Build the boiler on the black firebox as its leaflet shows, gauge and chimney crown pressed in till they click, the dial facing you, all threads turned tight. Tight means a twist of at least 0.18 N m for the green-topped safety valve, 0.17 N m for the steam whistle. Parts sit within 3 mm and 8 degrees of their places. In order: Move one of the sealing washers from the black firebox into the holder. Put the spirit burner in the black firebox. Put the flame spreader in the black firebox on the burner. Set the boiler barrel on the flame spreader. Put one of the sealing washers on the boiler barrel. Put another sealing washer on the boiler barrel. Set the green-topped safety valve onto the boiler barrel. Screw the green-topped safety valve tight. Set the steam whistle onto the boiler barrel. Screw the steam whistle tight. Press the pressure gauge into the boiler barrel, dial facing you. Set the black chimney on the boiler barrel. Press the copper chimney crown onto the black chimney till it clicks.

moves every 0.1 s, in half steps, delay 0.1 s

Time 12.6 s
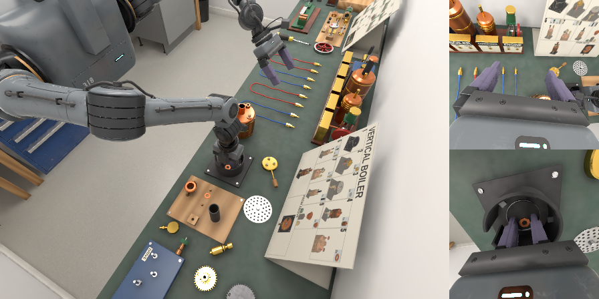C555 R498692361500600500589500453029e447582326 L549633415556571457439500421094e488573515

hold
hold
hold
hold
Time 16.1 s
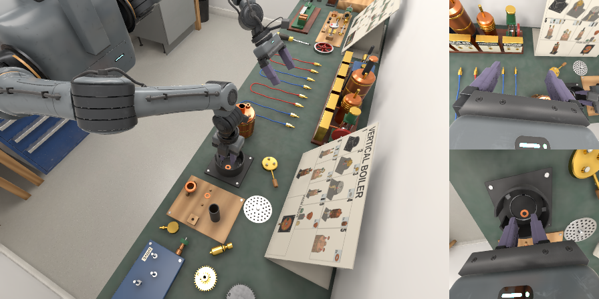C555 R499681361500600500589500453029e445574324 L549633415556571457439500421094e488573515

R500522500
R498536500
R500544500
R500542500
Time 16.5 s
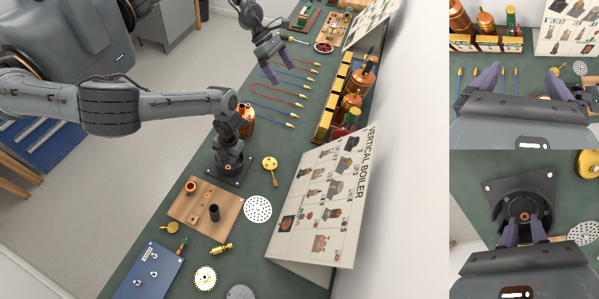C555 R498687361499600500589500454029e446577325 L549633415556571457439500421094e488573515

R500534500
R500522500
R500512500
hold
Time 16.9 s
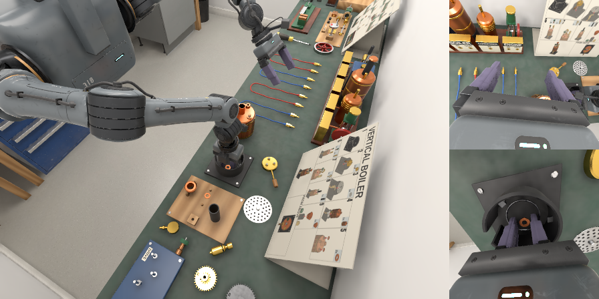C555 R498692360500600500589500453029e447582326 L549633415556571457439500421094e488573515

hold
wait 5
R500510500502498498471
hold
hold
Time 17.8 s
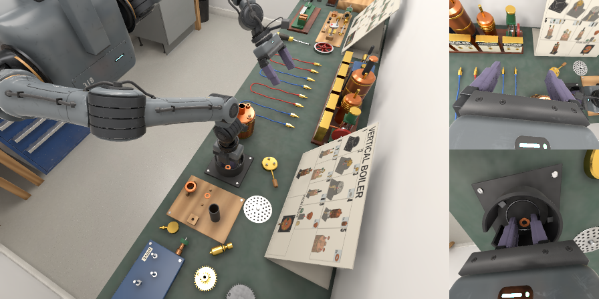C555 R499692360500600500589500454029e447582326 L549633415556571457439500421094e488573515

hold
R498510502500500500500
hold
hold
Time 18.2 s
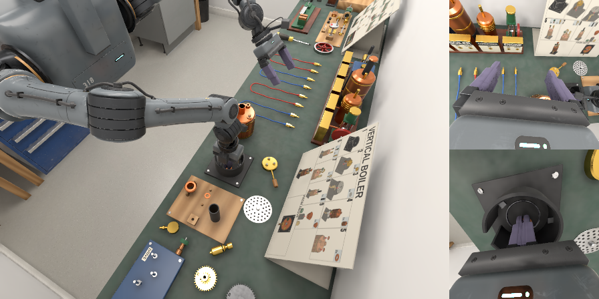C555 R499693361500600500589500454000e447582326 L549633415556571457439500421094e488573515

hold
hold
hold
R500500500
hold
hold
hold
R500500500500500500529
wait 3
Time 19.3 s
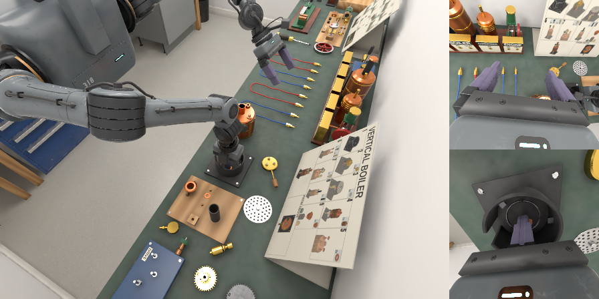C555 R499693361500600500589500454000e447582326 L549633415556571457439500421094e488573515

hold
hold
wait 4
R498498498
R500492498
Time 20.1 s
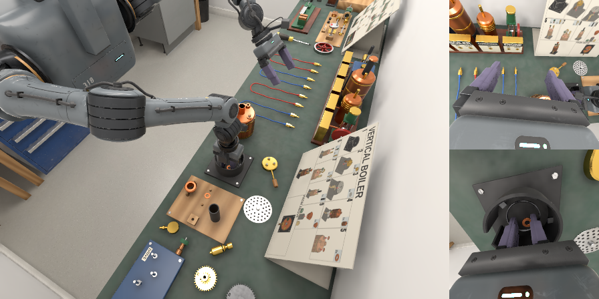C555 R499692361500600500589500454027e447582326 L549633415556571457439500421094e488573515

R500478500
R500464502500496500500
R502462500500490500500
R502468498500484500497
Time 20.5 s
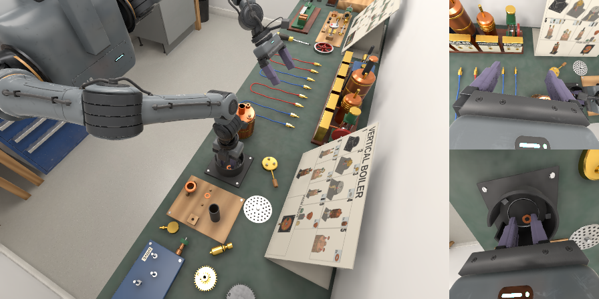C555 R498688361500600500589500455029e446579325 L549633415556571457439500421094e488573515

R502478498500476500500
R502486498500470500500
R502490498500470500500
R504492498500474500500
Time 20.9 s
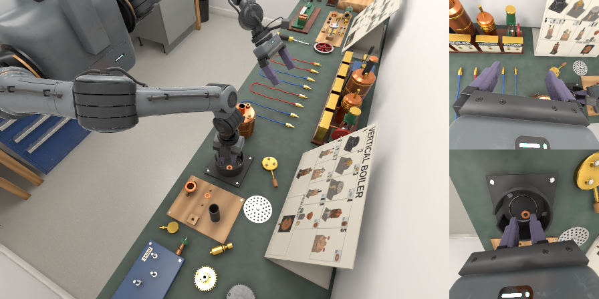C555 R499683360500600500596500471026e445574325 L549633415556571457439500421094e488573515

R502494498500480500500
R500496500500488500500
R500498500500494500500
hold
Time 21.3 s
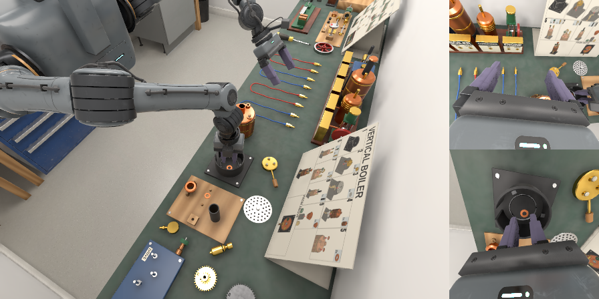C555 R499681360500600500599500486026e445572326 L549633415556571457439500421094e488573515

hold
R500510500
R500522500
R500536502
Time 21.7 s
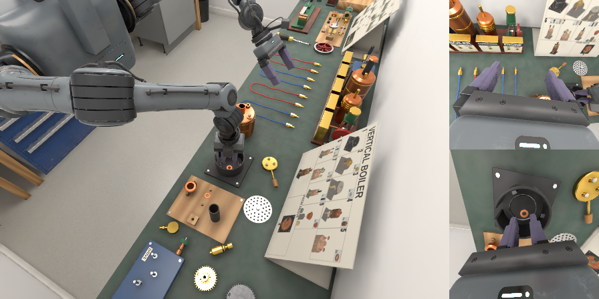C555 R500682360500600500599500487026e445572326 L549633415556571457439500421094e488573515

R500544500
R500542500e506536501
R500534500e503540492
R500522500
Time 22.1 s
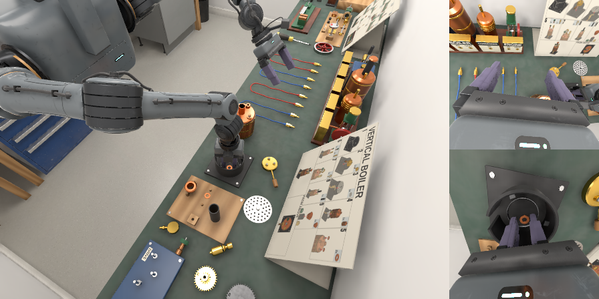C555 R499690360500600500599500487026e447579327 L549633415556571457439500421094e488573515

R500512498
hold
hold
hold
hold
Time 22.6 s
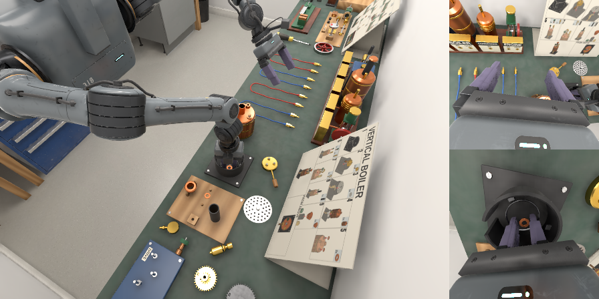C555 R500692360501600499599499487025e447581326 L549633415556571457439500421094e488573515

hold
hold
hold
R500510500502500502475
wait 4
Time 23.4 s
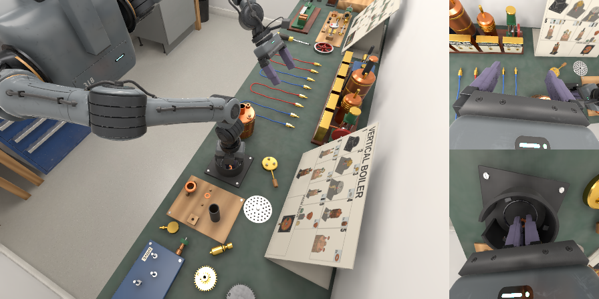C555 R500693360500600500599500487004e447582326 L550633415556571457439500421094e488573515

hold
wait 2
R498500500
hold
hold
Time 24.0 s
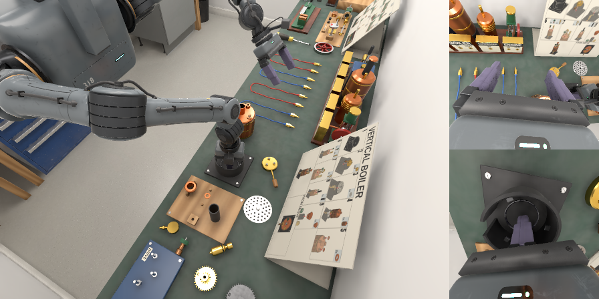C555 R500693360500600500599500487000e447582326 L549633415556571457439500421094e488573515

hold
R500500500500500500526
hold
hold
hold
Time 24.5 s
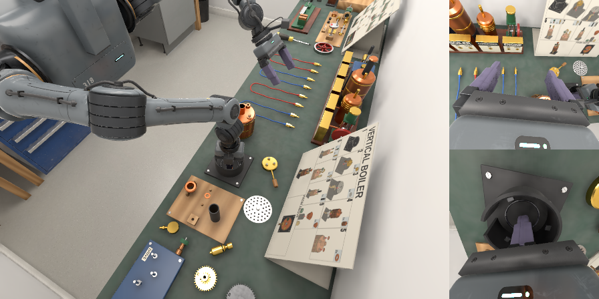C555 R500693360500600500599500487000e447582326 L549633415556571457439500421094e488573515

hold
hold
hold
hold
R502500500
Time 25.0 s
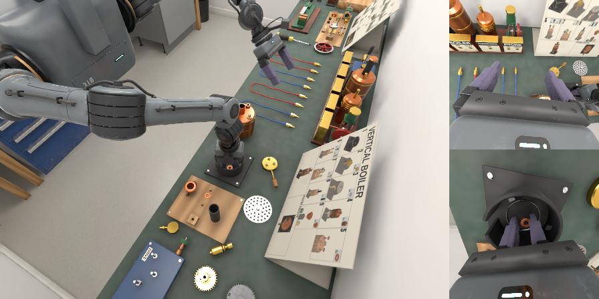C555 R499692360500600500599500487026e447582326 L549633415556571457439500421094e488573515

R500498500500496500500
R502496504500480500500
R501498508500466500500
R501504506500474500500
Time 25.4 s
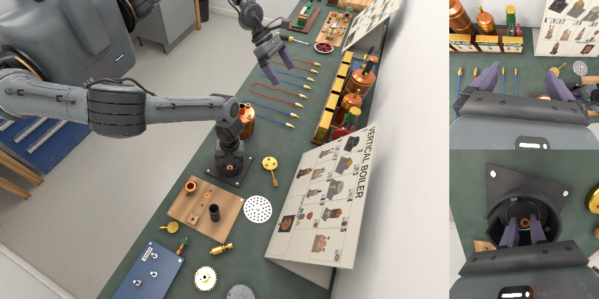C555 R500692361500600500600500497026e447581327 L549633415556571457439500421094e488573515

R500508502500488500500e500508498
R500508502e499518490
R500508500500498500500e500516496
Re500508498
